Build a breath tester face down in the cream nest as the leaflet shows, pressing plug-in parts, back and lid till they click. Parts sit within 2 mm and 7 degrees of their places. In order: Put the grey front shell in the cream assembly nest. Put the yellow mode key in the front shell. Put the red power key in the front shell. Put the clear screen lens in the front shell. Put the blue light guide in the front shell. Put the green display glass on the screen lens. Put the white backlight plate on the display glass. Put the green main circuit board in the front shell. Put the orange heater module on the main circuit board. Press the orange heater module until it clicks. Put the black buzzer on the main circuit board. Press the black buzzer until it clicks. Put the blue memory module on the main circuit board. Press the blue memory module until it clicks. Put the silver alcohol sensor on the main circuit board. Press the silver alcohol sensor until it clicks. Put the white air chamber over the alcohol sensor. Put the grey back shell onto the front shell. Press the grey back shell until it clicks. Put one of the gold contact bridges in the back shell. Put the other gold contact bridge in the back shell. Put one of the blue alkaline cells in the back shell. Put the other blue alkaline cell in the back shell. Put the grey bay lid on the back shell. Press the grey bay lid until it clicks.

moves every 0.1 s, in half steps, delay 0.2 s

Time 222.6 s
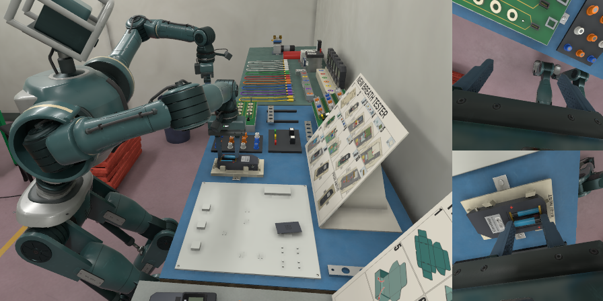C529 R493636479500600500401500511044e476564406 L477612556499600500507500400110e410553591

hold
R500498500
R500492500
R500492500
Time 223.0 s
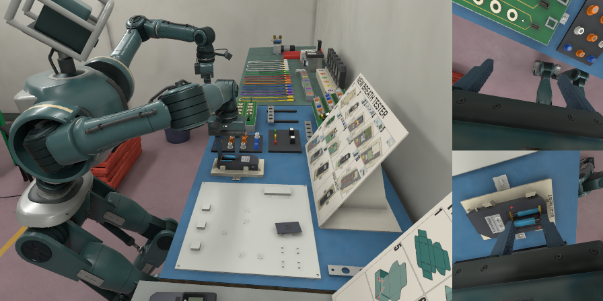C529 R493636479499600500401499511044e476564406 L477612556499600500507500400110e410553591

R500494500
hold
hold
hold
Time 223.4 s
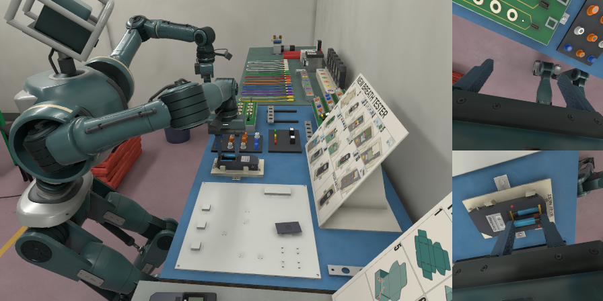C529 R493635479500600500401500511044e475564406 L477612556499600500507500400110e410553591

R500502500
R500506500499502499500
R499508501
R499508501
R500508500
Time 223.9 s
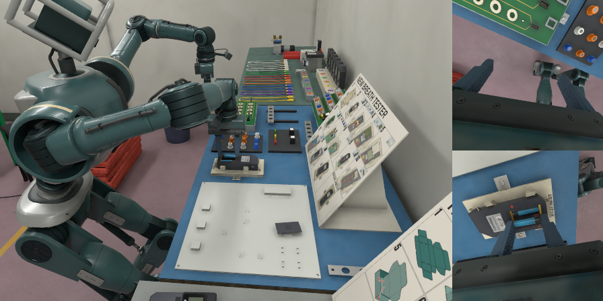C529 R493635479500600500401500512044e475564407 L477612556499600500507500400110e410553591

R500506500
hold
hold
R500504500
